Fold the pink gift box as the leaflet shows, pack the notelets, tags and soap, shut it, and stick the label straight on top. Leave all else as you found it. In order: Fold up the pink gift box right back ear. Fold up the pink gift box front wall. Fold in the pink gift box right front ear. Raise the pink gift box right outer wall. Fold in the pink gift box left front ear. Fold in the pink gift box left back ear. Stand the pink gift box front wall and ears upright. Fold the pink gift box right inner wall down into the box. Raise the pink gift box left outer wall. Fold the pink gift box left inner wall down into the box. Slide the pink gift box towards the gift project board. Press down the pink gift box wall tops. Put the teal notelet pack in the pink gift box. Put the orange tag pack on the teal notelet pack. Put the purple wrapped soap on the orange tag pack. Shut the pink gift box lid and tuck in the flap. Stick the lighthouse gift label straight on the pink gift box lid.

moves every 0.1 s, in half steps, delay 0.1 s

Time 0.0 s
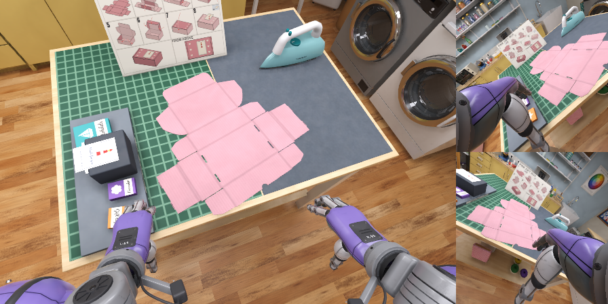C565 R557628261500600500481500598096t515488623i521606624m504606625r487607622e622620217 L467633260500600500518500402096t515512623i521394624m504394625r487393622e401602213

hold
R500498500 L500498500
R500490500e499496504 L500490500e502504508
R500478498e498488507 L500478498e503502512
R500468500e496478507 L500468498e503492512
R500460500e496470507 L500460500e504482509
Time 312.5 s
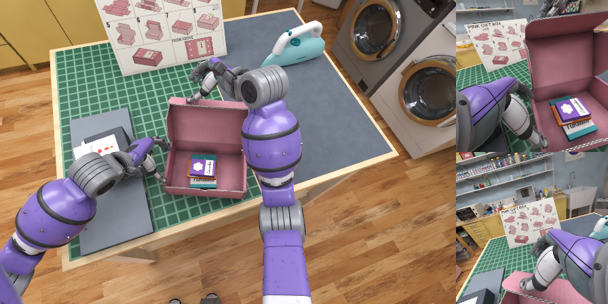C565 R485618345429570501506505600056t516511624i521582625m504582625r488583622e537633268 L464658313544590499503497400083t516504624i524408625m506406625r490459565e393642240

R496520435t499500500
R496526437 Lt499494501m500501500
R496532451 Lt499493501r500500499
R499532473 Li499500501r500500498
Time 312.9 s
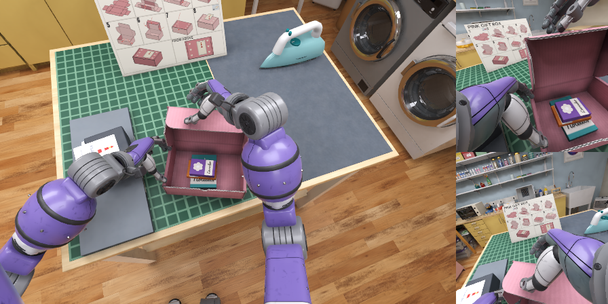C565 R485623331429570501506505600055t516512624i521582625m504582625r488583622e540643258 L464658313544590499503497400082t516504624i524408625m506407625r490459564e393642240

R500528494 Lm500501500
R502526509t498499500 Li499500500
R501524504 L502524499t499491501i499501500m500502500r500500499
R498522485 Lt499488501i499502500m500503500r500499498
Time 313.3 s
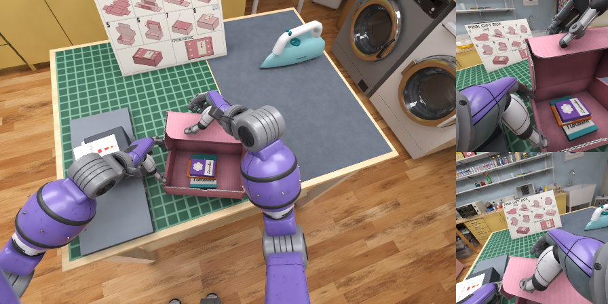C565 R485628330429570501506505600056t516511624i521582625m504582625r488583622e540645255 L464658313544590499503497400081t516504624i524408626m506408625r490459562e393642240

R496522466500500498500 Lt499489501m500502500r500500497
R498522460500500494500t497500500 Lt499491501i499501500m500500499r500499497
R498528460498500491500 Lt499493501i499501500m500498500r500500499
R496534460499498489500 Lt499494501i499500500r500500501
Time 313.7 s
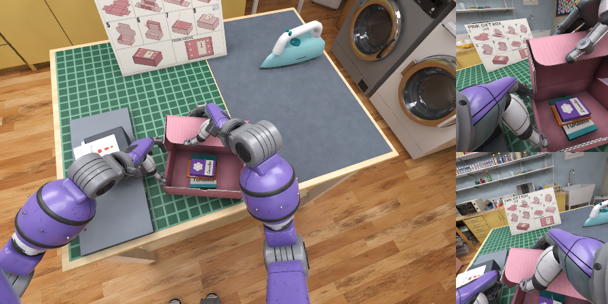C565 R484632322431573501506505600057t515510624i521582625m504582625r488583621e542649250 L464658313544590499503497400081t516504624i525407626m506409625r490458559e393642240

R496540458505498487500
R496542458515500483500m499500500 Lt499495501m500499500r500500502
R494546459524502477500 Li499499500r500500502
R495548464533502476500t500503500i500499500r499499500 Lm500499500r500501503
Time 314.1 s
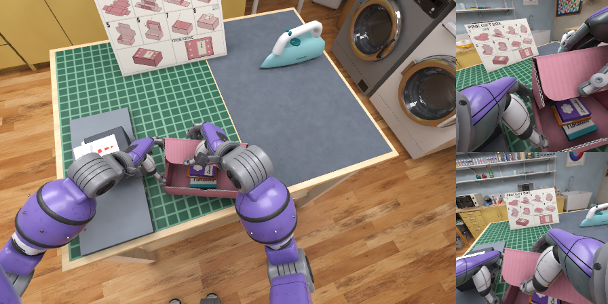C565 R483640313441580509507494600060t514508624i521582625m504583625r488585621e545654240 L464658313544590499503497400082t516504624i525408626m506407625r490459561e393642240

R495538472530500481500t501508500i500497500m500498500 Lt499494501
R498522485t502512500i500494500m500497500 Lt499493501i499500500m500501500r500500501
Rm500496500 Lt499492501i499501500r500499499
R501506504t501506500i500498500m500497500r500499500 Lt499491501r500499498
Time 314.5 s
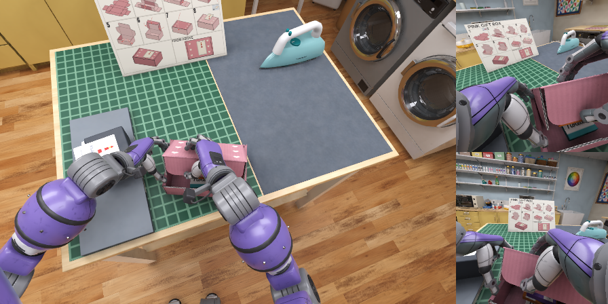C565 R483645309448583520505479598053t515513625i521578625m504584625r488586621e547657232 L464659313544590499503497400081t517504624i525407626m506407625r490459563e393642240

Rt500505500i500498500m500495500 Lr500500497
R501506504498502500500t500503500i500499500m500496500 Lt499492501r500500498
R501510504497502497500t500501500i500501500m500497500 Lt499494500i499500500
R499518504495502495500 Lm500499500r500500501
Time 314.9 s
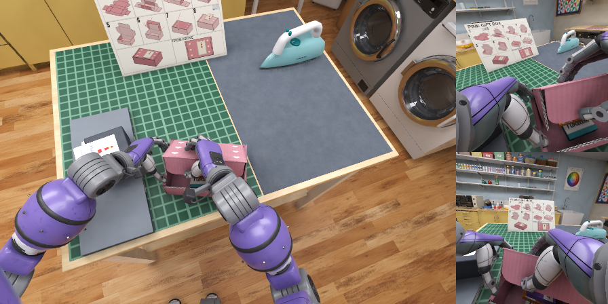C565 R483645309449583521506479598053t515512625i521578625m504583625r488586621e547657232 L464659313544590499503497400081t517504624i525407625m506408625r490459560e393642240

R499524504496502493500t499501500 Lt498495500r500500502
R500526502498502491500t499501500
R500526502499502489500 Li499500500r500500502
R498524501499504487500t500505499i500499500 Lt498496501m500499500
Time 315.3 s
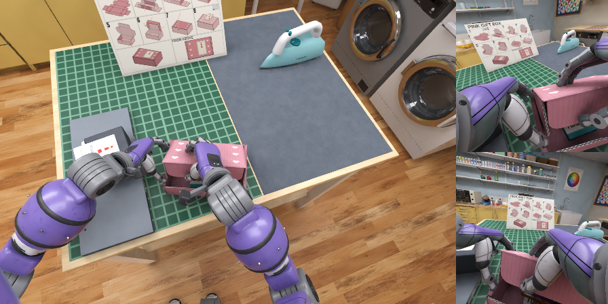C565 R483648309454586521506479598058t514508625i521579625m505584625r488586621e546657231 L464659313544590499503497400082t517504624i525407625m506407625r490459562e393642240

R498524500503504486500t501511499i500497500m499495500 Lr500501502
R498524493507504487500
R499524487506502491500 Li499499500
R500522485506502493500
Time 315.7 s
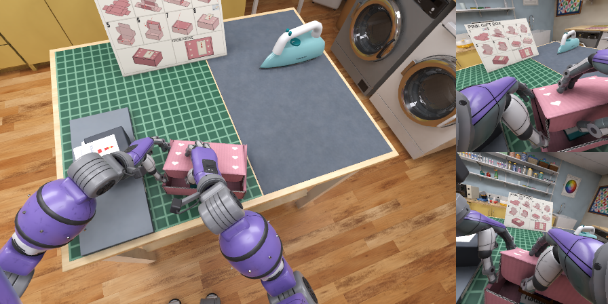C565 R482651308462588527506473596054t514512624i521577625m505585626r488587621e546658229 L464659313544590499503497400082t517504624i525407625m506406625r490460564e393642240

R501516490t501505500i500499500
Rt501503500m499493499r500499500
Rt501501500i499500500m499493499
Rr500499500
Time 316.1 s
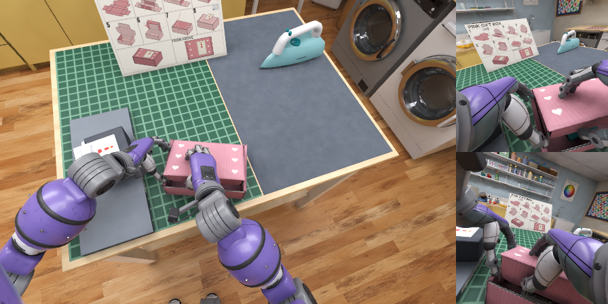C565 R482653306464588530506470595055t515512624i521578625m505587626r488588621e546659226 L464659313544590499503497400082t517504624i525408625m506406625r490460564e393642240

Rt500501500i500501500 Lr500500501
R501506502498502500500
hold
Rt501506500i500498500
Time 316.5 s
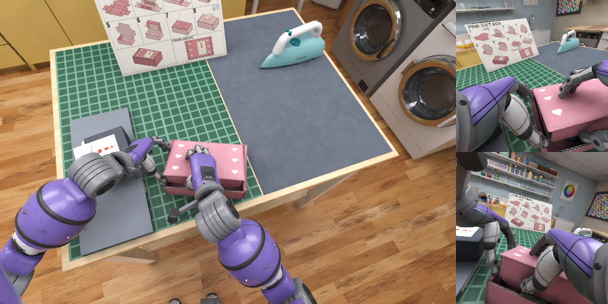C565 R482653306464588530506470595058t514510624i521579625m504587626r488588621e546659225 L464659313544590499503497400082t517504624i525408625m506406625r490460565e393642240

R501504502t501509500i500497500m500492499
R500504500496500501500 L503520497500500502500
R501504496492500500500 L501512494500504502500
R500504494485500500500t501506499 L500508494
R498506491480502499500t500503499i500499499r499499500 L499504496
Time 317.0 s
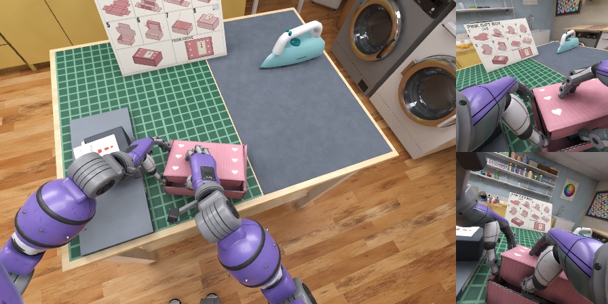C565 R483653305464589529506472596055t515513625i521578626m505588626r488589621e546659226 L464658313544590498502497400082t517503624i525406625m506406625r490460565e393642240

R498508491474502497500t500502500m499492499 L495496497
R498508493472502495500t500501500i500502500 L486488498t498497500r500500499
R497510495473502493500r500499500 L481476501t499500500r500500501
R497512497475500492500t500501500m500495500 L479466503
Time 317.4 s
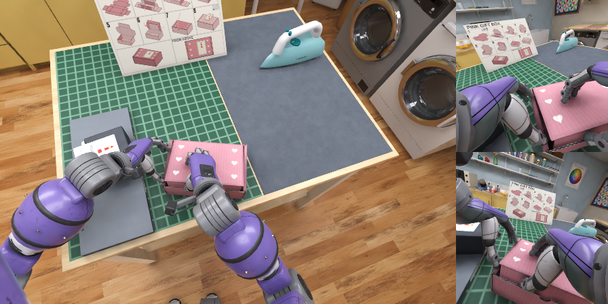C565 R482654303467594513506488599054t515512624i521578625m504585625r487589621e541658233 L462657312543590498502497400078t515499625i524406625m506406625r490460565e391641240

R499512498479500493500m500497500r500499500 L479460503
R499512498483500494500t500498500i500504500m500499500r500494500 L481464501
R498514500485500496500m499500500r500493500 L488474499
R500514500490500499500i500503500r500492501 L494488500
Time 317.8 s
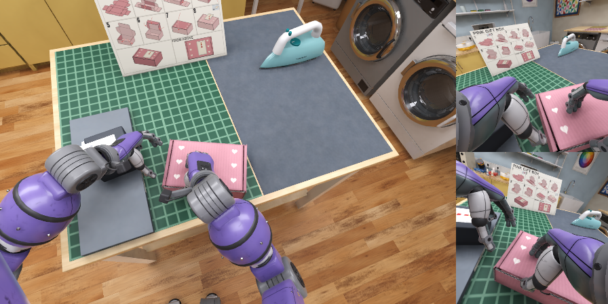C565 R482657302472596500506501600054t515512624i521581625m504582625r488587621e538657238 L458649313543590498502497400079t515501625i524406625m506406625r490460566e388638241

R500512500494500500500m500501500r500494501
hold
Rr499495501
hold
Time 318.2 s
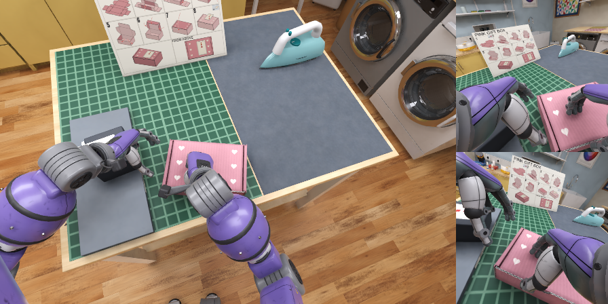C565 R482657302473596498506504600056t515511624i521582625m504582625r488583621e538656239 L458648313543590498502497400079t515501625i524406625m506406625r490460566e388637241

hold
R500498492t500506500i500494500m500495500r499493500 L471492501510516502500t500496500i500506500m500506500
R503484486t500511500i500489500m500489500r499489500 L442484502519534505500t500490500i500512500m500511500e437474471
R526464486t500512500i500488500m500488500r500488500 L425478501523540506500t500489500i500512500m500512500
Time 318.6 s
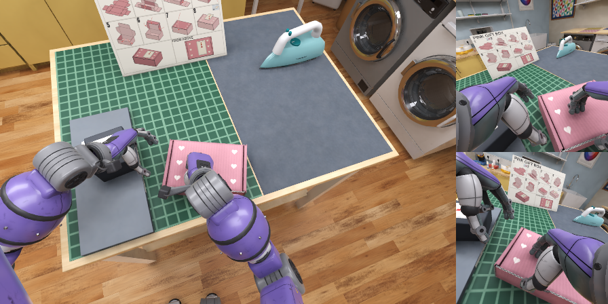C565 R483656301473596497506505600046t515516624i521577625m504578625r487577622e538657239 L452647313541591499490503401070t515497625i524412625m506412625r490460566e382635239

R554450491500498502500t500511500i500488500m500488500r500488500 L426478499523540506500t500490500i500512500m500512500
R572456502500486498500t500510500i500488500m500488500r500488500 L428480500523542508500t500490500i500512500m500512500
R575470515501470496500t500510500i500490500m500490500r500494500 L430482500523542508500t500490500i500511500m500512500
R576480526502456492500t500504500i500495500m500495500r500494500 L427480502523540506500t500491500i500505500m500505500
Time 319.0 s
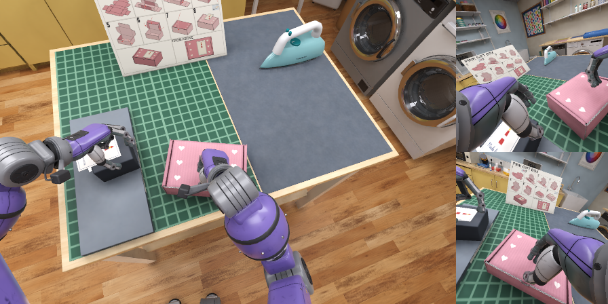C565 R496647301474596494496505600018t515529625i521562625m504562625r487563622e547653241 L437642313537593503461518410042t515484625i524427625m506427625r490460566e370628232

R576486532504448493500t500504500i500497500m500497500 L428482500523540506500t500501500
R578490535504442493500m500499500 L426480499523540506500t500492498i499506499m500506498r500500499
R576492534504442493500t501509497i500495498m500497499 L428480500523540506500t500498500i500502500m500502500r499500500
R577492536504444491500t500502500i500499500m500499500 L428480500523540508500t500495500i500501500r499500500
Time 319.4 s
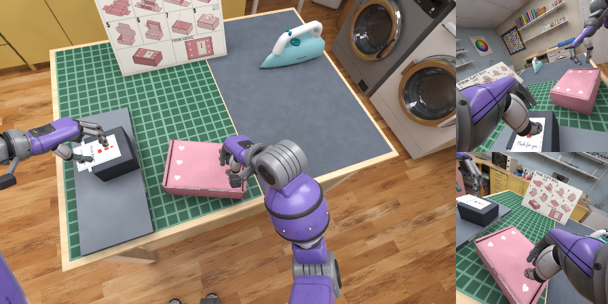C565 R512645307483598488457503590010t515534624i521558625m504560625r487560622e560645243 L421638313534594509437530429030t515477624i524432625m506432624r490460566e365624227

R577492536504444491500i500501500 L428480500523542508500t501492499i500503500m500503500r500500499
R576492534504442491500 L428484500523540506500t500499500i500499500m500499500r501500500
R571494531504446493500 L433490497522536502500
R546496520501466494500 L440510493521524489500r500500501
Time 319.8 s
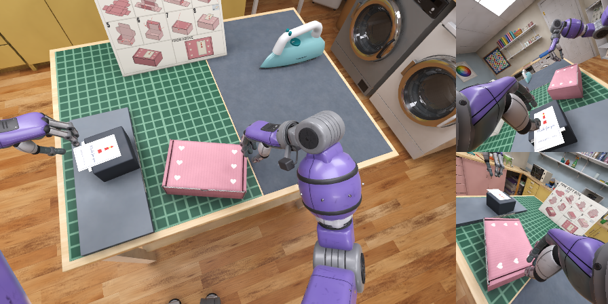C565 R528643314494599487425504566010t515534625i521559625m504559625r487560622e568635248 L406634313534593515419537455028t515475624i524432625m506431625r490460566e364622228

L450534487522510473500
R500500500500498498500 L456552480520502462500
L461558482521500460500
L478560490521500460500
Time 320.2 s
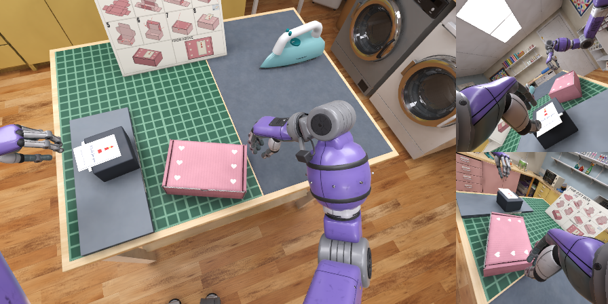C565 R530643315496599487422505562010t515534625i521559625m504559625r487560622e568633249 L398641310553581526427559465031t515476624i524431625m506430625r490460566e365627223

L493560496519500459500
L504562501519502457500
L507560504519502459500
L507538504510500476500
